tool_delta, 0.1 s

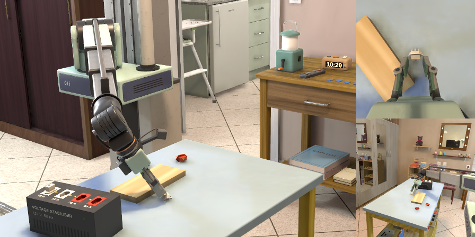R -82 648 1451, 47 86 18, 35 0 -94, 34. Base. Camera 686, -1 30 95, 100 4 0

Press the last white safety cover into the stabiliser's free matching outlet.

R497500512500499500500 B500500500
